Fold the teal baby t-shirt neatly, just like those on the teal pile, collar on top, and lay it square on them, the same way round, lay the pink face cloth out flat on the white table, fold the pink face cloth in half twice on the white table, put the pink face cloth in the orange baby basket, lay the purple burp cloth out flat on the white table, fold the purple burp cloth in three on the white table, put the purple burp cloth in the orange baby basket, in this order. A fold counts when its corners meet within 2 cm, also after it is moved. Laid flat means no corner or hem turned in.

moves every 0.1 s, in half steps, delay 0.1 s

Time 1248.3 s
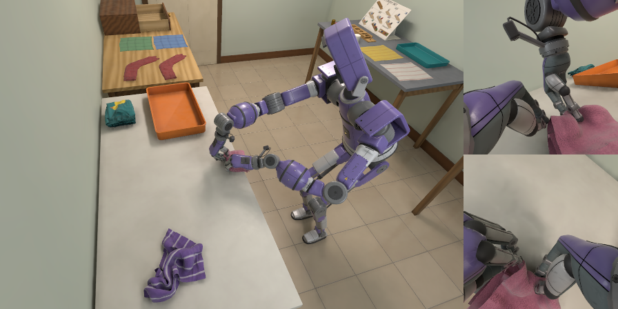C546 R510750485548586514417550475002t508530624i521545624m509550626r488546621e567694529 L515744470448580530586550513000t514454623i522450625m504454625r487453622e623724418

L522478488
L529488488498500503500e522494476
L536496485494500506500
L543502485492500509500t501499500i499502499m500497500r500496500
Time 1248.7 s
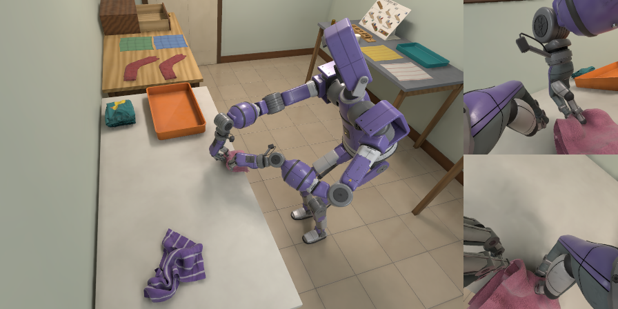C546 R510750485548586514417550475002t508530624i521545624m509550626r488546621e567694529 L520740468447580529585552512000t514454623i522450625m504454625r487453622e626722413

R500500500 L548502486490498512500t501500501
L549502484487498516500t501499499i500503499m499498500
L547502483486498517500
L545502482486496517500t500501499i500503499m499499500
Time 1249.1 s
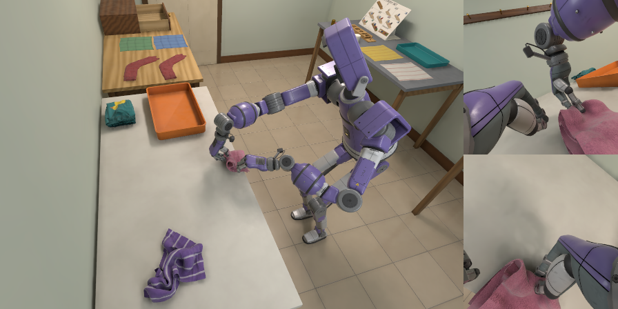C546 R510750485548586514417550475002t508530624i521545624m509550626r488546621e567694529 L530740464439577522579560508000t514455623i522448626m504451625r487449622e636725410

L542502480487496516500t500500499
L539506477486494515500
L534512477487494513500e547514497
L531520475489494514500e548516500
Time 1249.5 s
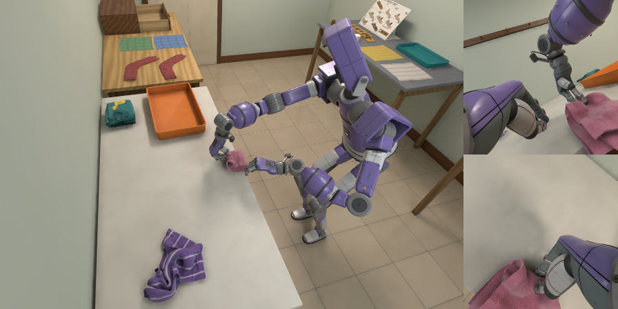C546 R510750485548586514417550475002t508530624i521545624m509550626r488546621e567694529 L538741459431571512572569505000t514457622i522449626m503450625r487449622e647730408

L527524472489494514500
L526528474489494514500m501501500
L521524478490494512500
L515522484492494509500
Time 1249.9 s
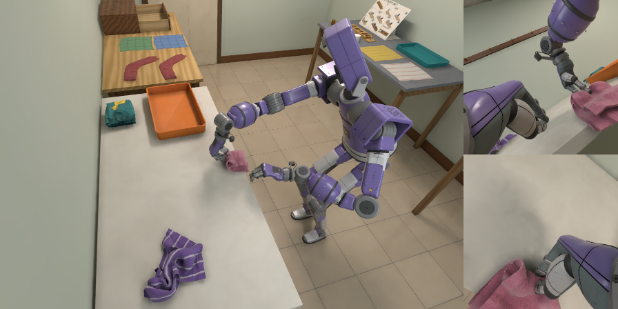C546 R510750485548586514417550475002t508530624i521545624m509550626r488546621e567694529 L544745453424564504565576501000t514457622i522449626m504450625r487449622e658733409

L509514487494496506500
L504508493
hold
hold
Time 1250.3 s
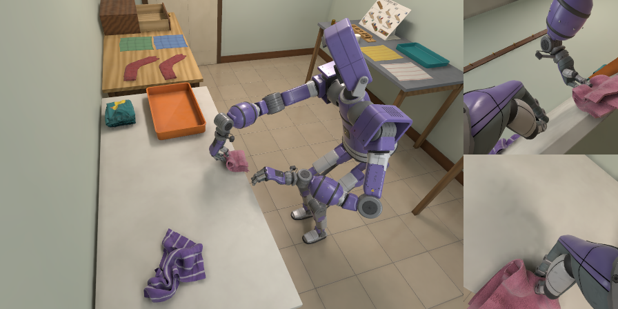C546 R510750485548586514417550475002t508530624i521545624m509550626r488546621e567694529 L545748451421562500562579500000t514457623i522449626m504450625r487449622e663736412

hold
hold
L498500499
hold
L498498499
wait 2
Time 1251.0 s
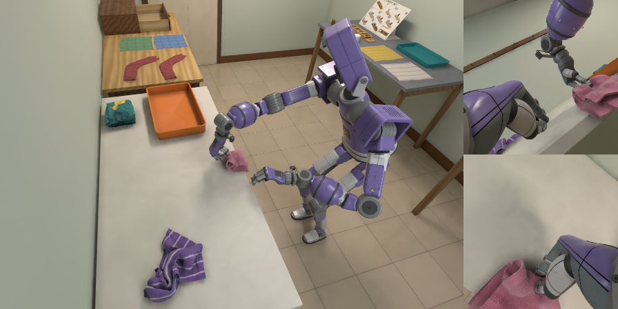C546 R510750485548586514417550475002t508530624i521545624m509550626r488546621e567694529 L545747451421562500562579500000t514457623i522449626m504450625r487449622e662736412

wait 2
Rt510535486i498486493m496490494r500499499
Rt508520494i500503500m496501498r500507500
Rt508501499i500516502m497515499r499518501
Rt507493500i500522501m501519499r500520501
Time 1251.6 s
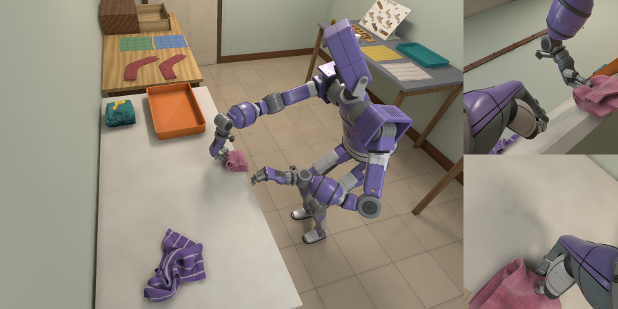C546 R510750485548586514417550475005t508531624i521550625m503553626r487551621e567694529 L545747451421562500562579500000t514457623i522449626m504450625r487449622e662736412

Rt507490500i499519499m501516499r501514500
Rt503490501i500513499m500509500r501509499
Rt501497500i500504499m500502500r500504499
Rt499500500i500500501
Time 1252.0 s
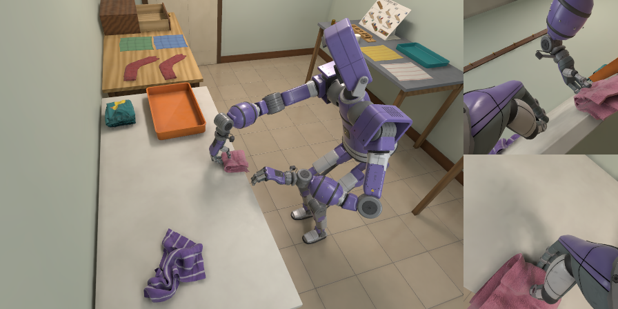C546 R510750485548586514417550475033t516523624i521572625m504571625r488569622e567694529 L545747451421562500562579500000t514457623i522449626m504450625r487449622e662736412

hold
hold
hold
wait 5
R497500501501500503500
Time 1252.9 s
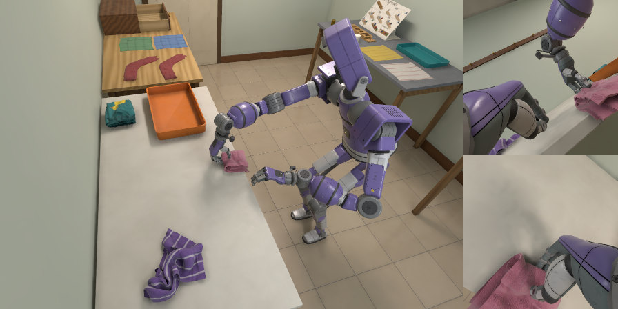C546 R510750485548586514417550475032t515524624i521571626m504570625r487570621e567694529 L545747451421562500562579500000t514457623i522449626m504450625r487449622e662736412

R494500498498500506500
R488500497498500511500
R484498495497500512500
R480498494497500515500
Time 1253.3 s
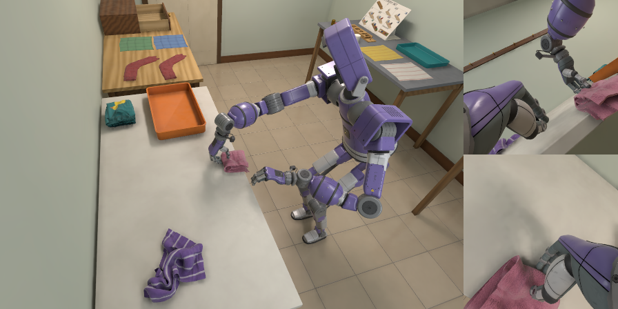C546 R508750485544589513415546475032t515524624i521571626m504570625r487570621e567696530 L545747451421562500562579500000t514457623i522449626m504450625r487449622e662736412

R477496495496500517500
R474494493495500518500
R477490492492500519500
R484488495494500517500
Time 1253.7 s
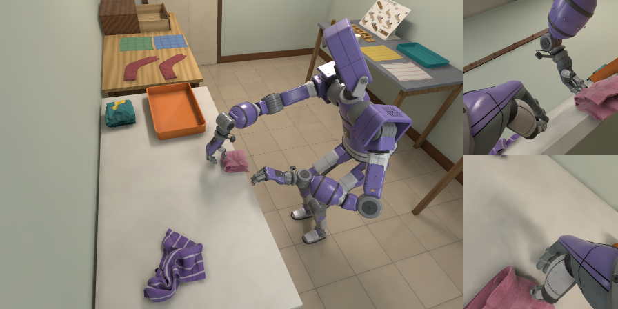C546 R503749483533594510410534474032t515524624i521571626m504570625r487570621e567697532 L545747451421562500562579500000t514457623i522449626m504450625r487449622e662736412

R494484501496500514500
R499476504498500511500
R501470506498500511500e494502532
R499466504497500508500
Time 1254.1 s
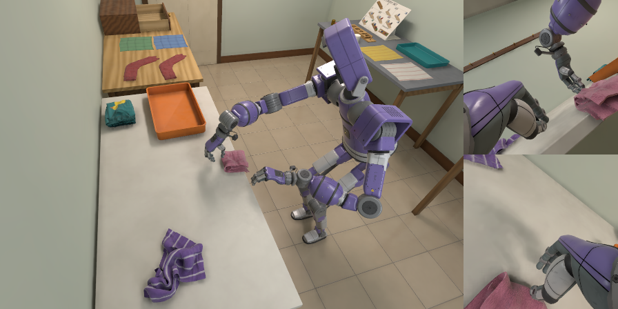C546 R501745483523597508407524473032t515524624i521571626m504570625r487570621e566700538 L545747451421562500562579500000t514457623i522449626m504450625r487449622e662736412

R498466506497500508500
R499472509498500506500
R499480509498500506500
R499486509498500506500
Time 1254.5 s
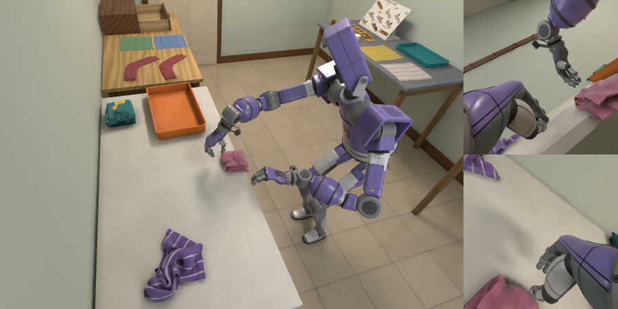C546 R501738485518598506406519472032t515524624i521571626m504570625r487570621e565700543 L545747451421562500562579500000t514457623i522449626m504450625r487449622e662736412

R501488510497500505500
R502490511497498505500
R503492514498498506500
R505494515498496506500
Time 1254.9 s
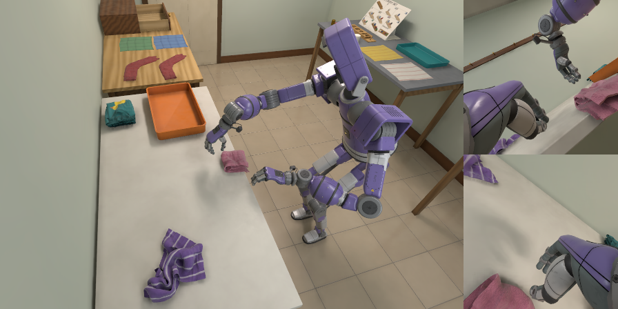C546 R501736487513599504405514471032t515524624i521571626m504570625r487570621e565701547 L545747451421562500562579500000t514457623i522449626m504450625r487449622e662736412

R507494519498496506500
R509494520498494506500
R507494522499494504500
R509494523498494503500
